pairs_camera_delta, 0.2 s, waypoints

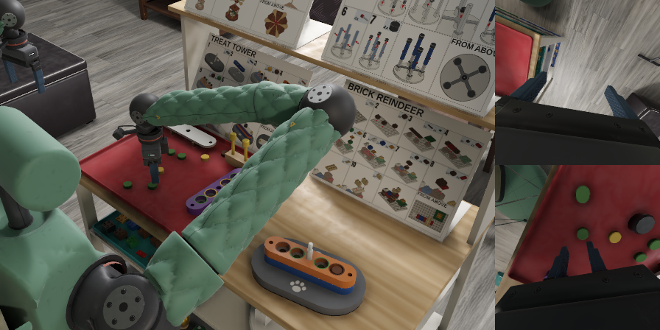R -258 26 1486, 0 80 60, -17 -59 79, 34. L -647 -240 1560, -1 80 61, -86 -32 40, 110. Camera 989, 1 -79 -61

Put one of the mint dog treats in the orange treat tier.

R: position x=-13 y=-3 z=+11 rotation rx=+0.5 ry=+0.3 rz=+0.7 | L: position x=+0 y=+0 z=-1 rotation rx=+0.1 ry=+0.0 rz=+0.0
